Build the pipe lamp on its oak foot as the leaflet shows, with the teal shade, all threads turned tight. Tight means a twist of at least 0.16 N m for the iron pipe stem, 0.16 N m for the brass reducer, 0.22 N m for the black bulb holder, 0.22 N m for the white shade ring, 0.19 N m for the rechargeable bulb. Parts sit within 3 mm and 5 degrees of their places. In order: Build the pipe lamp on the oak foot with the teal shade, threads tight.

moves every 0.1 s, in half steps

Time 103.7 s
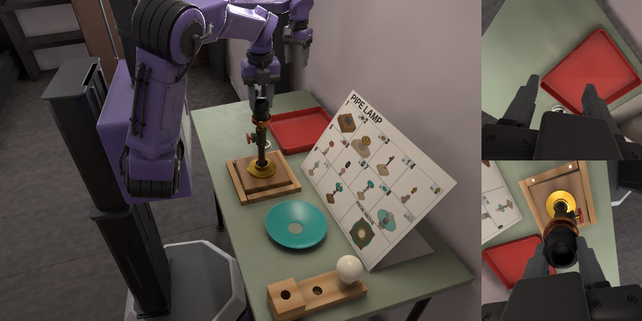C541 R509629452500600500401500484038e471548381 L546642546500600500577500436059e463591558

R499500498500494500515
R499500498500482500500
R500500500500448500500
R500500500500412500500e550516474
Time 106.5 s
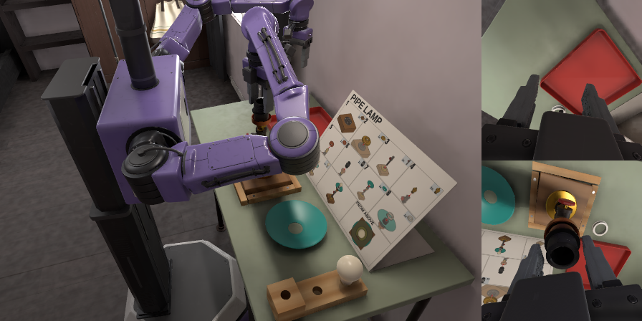C541 R509629452500600500430500572053e523604374 L546642546500600500577500436059e463591558

R499500498500368500500e499496498
R499500498500368500500e499498498
R499500498500368500500e500502500
R500500500500378500500e500500500
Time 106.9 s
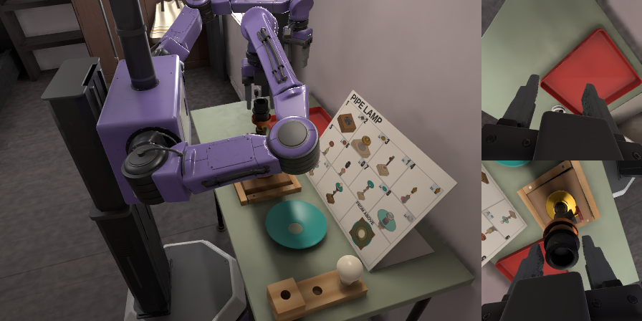C541 R509629452500600500400500492053e523603374 L546642546500600500577500436059e462591558

R500500500500418500500
R500500500500462500500
hold
hold
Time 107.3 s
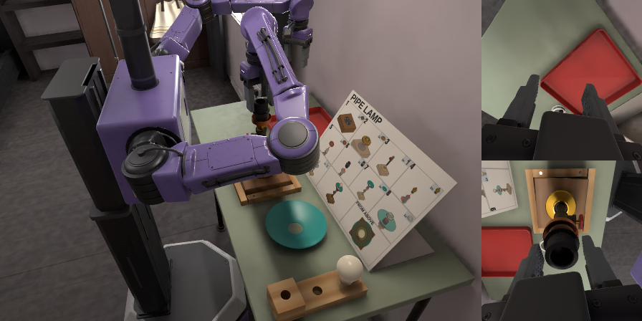C541 R509629452500600500410500456053e523604374 L546642546500600500577500436059e463591558

hold
R500500500500502500460
R500500500500502500460
R500500500500500500460
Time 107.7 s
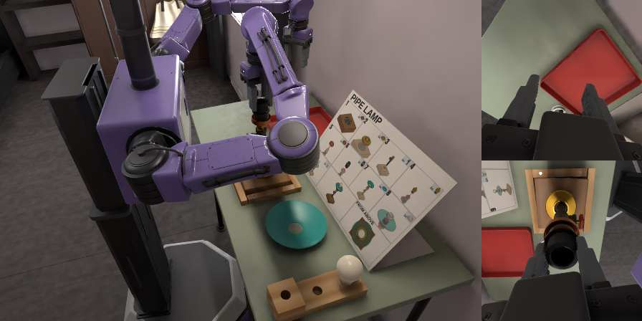C541 R509629452500600500410500457038e523604375 L546642546500600500577500436059e463591558

hold
R499500498500526500500
R499500498500570500500
R499500498500608500500
